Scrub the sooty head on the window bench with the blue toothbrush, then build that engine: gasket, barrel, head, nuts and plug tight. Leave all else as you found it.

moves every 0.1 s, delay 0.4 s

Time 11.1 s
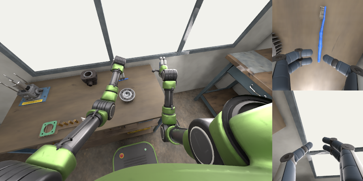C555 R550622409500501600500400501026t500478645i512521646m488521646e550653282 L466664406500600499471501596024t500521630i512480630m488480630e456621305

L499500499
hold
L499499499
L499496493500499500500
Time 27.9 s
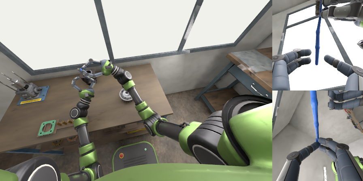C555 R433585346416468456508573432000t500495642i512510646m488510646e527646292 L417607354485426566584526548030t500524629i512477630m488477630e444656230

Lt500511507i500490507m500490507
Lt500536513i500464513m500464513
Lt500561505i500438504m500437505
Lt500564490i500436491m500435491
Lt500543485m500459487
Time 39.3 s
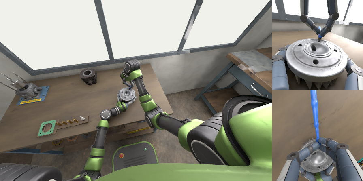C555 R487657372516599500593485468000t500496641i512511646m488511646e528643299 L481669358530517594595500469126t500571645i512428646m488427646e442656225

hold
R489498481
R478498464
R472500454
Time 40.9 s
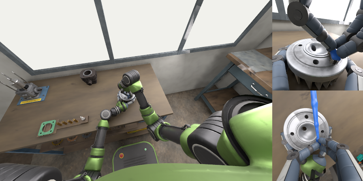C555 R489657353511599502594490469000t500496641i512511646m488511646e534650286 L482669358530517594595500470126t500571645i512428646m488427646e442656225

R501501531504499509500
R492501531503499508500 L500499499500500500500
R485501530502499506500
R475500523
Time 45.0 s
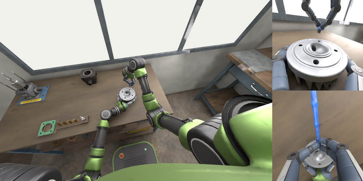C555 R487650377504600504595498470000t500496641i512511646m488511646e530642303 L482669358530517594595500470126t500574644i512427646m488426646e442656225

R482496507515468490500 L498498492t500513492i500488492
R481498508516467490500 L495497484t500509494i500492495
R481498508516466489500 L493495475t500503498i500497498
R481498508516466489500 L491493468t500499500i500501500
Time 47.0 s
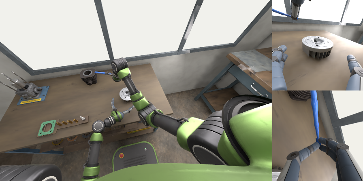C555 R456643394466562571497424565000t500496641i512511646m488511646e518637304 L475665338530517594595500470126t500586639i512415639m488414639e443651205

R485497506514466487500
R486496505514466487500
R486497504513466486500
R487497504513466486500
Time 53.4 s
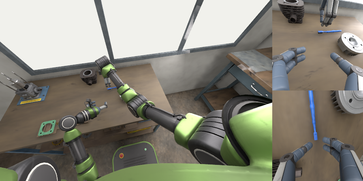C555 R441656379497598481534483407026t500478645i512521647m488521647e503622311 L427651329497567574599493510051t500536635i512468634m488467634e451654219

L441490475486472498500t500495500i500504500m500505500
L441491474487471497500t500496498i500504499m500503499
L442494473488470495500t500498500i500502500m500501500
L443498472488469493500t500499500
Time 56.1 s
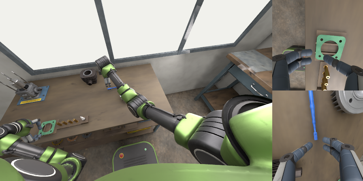C555 R441656379497598481534483407026t500478645i512521647m488521647e504623311 L349661285500600500479500598026t500522629i512479631m488479630e420653242

L500520499
L501516499
L501510499
L501506499
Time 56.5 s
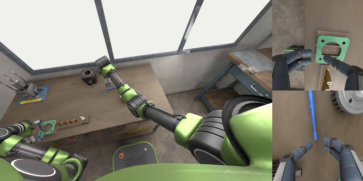C555 R441656379497598481534483407026t500478645i512521647m488521647e504623311 L348668285500600500478500598026t500522629i512479631m488479630e423654241

L501503500
hold
hold
hold
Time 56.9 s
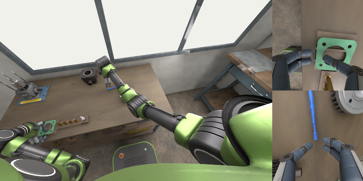C555 R441656379497598481534483407026t500478645i512521647m488521647e504623311 L348672285500600500478500598026t500522629i512479631m488479630e425654240

hold
hold
hold
L502498499
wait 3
Lt500496500i500504500m500504500
Lt500495500i500505500m500505500
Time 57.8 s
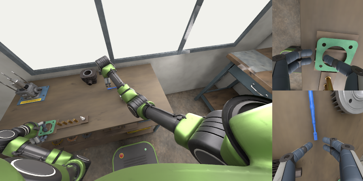C555 R441656379497598481534483407026t500478645i512521647m488521647e504623311 L348673285500600500478500598026t500522629i512479631m488479630e426654240

Lt500495500i500505500
Lt500495500i500505500m500505500
Lt500495500i500505500m500505500
Lt500495500i500505500m500505500
Lt500495500i500505500m500505500
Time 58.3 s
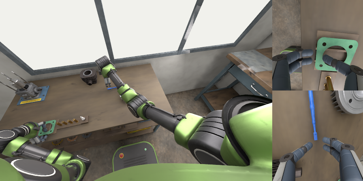C555 R441656379497598481534483407026t500478645i512521647m488521647e504623311 L349673285500600500478500598017t500518629i512484631m488483630e426654240

Lt500495500i500505500m500505500
Lt500495500i500500499m500499500
Lt500495500
Lt500498499i500503498m500502499
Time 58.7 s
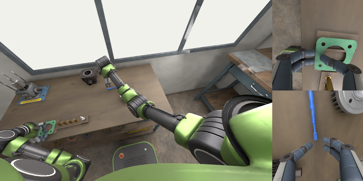C555 R441656379497598481534483407026t500478645i512521647m488521647e504623311 L349673285500600500478500598007t500512629i512488631m488488631e426654240

Lt500498498i500505498m500505498
Lt500497497i500507497m500506497
hold
hold
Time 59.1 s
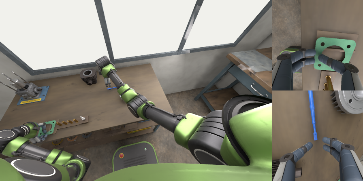C555 R441656379497598481534483407026t500478645i512521647m488521647e504623311 L348672285500600501478499598006t500509630i512487632m488486631e425654240

Lm500505498
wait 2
L501498499
L501495499
L501490499
L501484500
L501478500
L501474500
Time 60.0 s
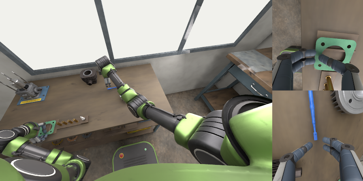C555 R441656379497598481534483407026t500478645i512521647m488521647e504623311 L349672285500600500478500598006t500511630i512488631m488488631e425654240

L501475499
L501478499
L500486499
hold
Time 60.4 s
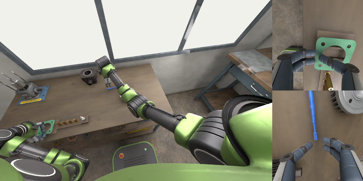C555 R441656379497598481534483407026t500478645i512521647m488521647e504623311 L349666285500600501478499598006t500511630i512488631m488488631e423653241

hold
hold
R512496503499506504500 L502492499
R525494507498514508500 L502484499
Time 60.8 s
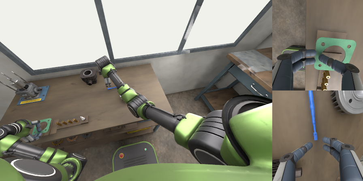C555 R441656379497598481534483407026t500478645i512521647m488521647e504623311 L349660285500600500478500598006t500511630i512488631m488488631e420653242

R540491512498522513500 L501478500
R550489514497528516500 L501478500
R555487515497531519500 L501485500
R557486514497533519500 L501492499
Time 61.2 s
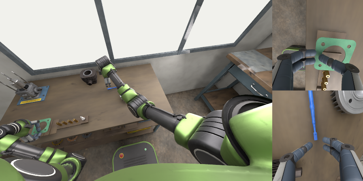C555 R444655380492598480528483406026t500478645i512521647m488521647e507625311 L349658285500600500478500598006t500511630i512488631m488488631e419652243

R557486513498533520500
R557486513498532520500
R557486512499532520500
R557486511499532520500
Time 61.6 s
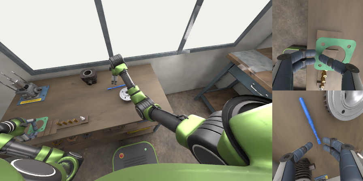C555 R461651386465592485497483402026t500478645i512521647m488521647e520634309 L348653285500600501478499598006t500511630i512488631m488488631e415651244

R557486510500532520500
R557487510500532521500
R556487509501532521500
R556487509501532521500
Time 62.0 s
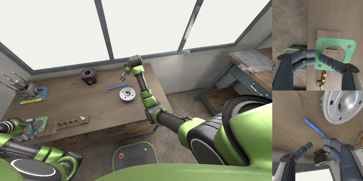C555 R480646391441580503463477410026t500478645i512521647m488521647e533642304 L348653285500600500478500598006t500511630i512488631m488488631e415651244

R556486508502532521500
R555486508502531521500
R555487507503531522500
R553487507503530521500
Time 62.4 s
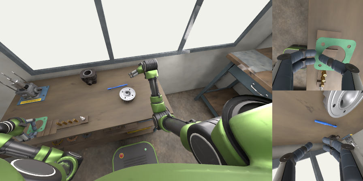C555 R497642394429565527441466426026t500478645i512521647m488521647e543648295 L348653285500600500478500598006t500511630i512488631m488488631e415651244

R546489505503527519500
R537491504502521515500
R523494502501513510500
R511497501
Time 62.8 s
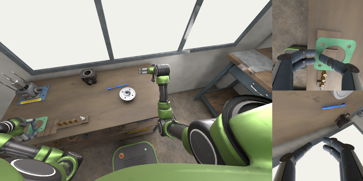C555 R517637398430545555428450451026t500478645i512521647m488521647e549652286 L348653285500600500478500598006t500511630i512488631m488488631e415651244

hold
hold
hold
B500503500
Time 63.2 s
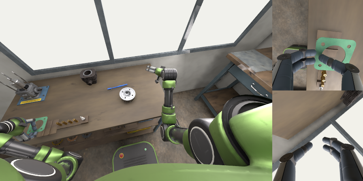C555 R529634400439533572428439466026t500478645i512521647m488521647e550653282 L348653285500600500478500598006t500511630i512488631m488488631e415651244

B501512500
B503524500
B504537500
B505547500
B506555500
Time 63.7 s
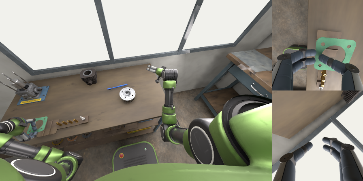C555 R529634400439532572428439467026t500478645i512521647m488521647e549653282 L348652285500600500478500598006t500511630i512488631m488488631e413651244

B507560500
B506562500
B506561500
B506557500
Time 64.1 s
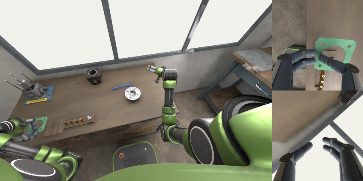C555 R528634400439532572428439467026t500478645i512521647m488521647e547653282 L348653285500600500478500598006t500511630i512488631m488488631e411651244

B506551500
B505542500
B503532500
B502520500
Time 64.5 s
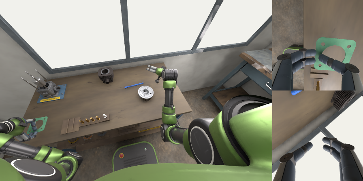C555 R529633400439533572428439467026t500478645i512521647m488521647e548653282 L348653285500600500478500598006t500511630i512488631m488488631e412651244

hold
hold
hold
hold
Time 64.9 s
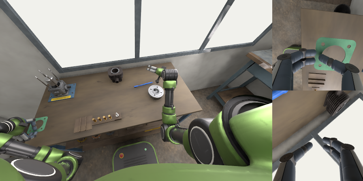C555 R530633400439533572428439467026t500478645i512521647m488521647e552653282 L349653285500600500478500598006t500511630i512488631m488488631e417651244

hold
hold
hold
hold
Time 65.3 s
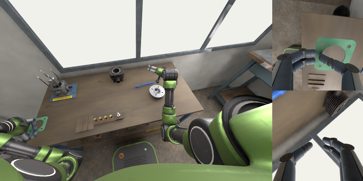C555 R529634400439532572428439467026t500478645i512521647m488521647e550653282 L348652285500600500478500598006t500511630i512488631m488488631e414651244

hold
L500490509
L498480519500499500500
L495468531500498500500
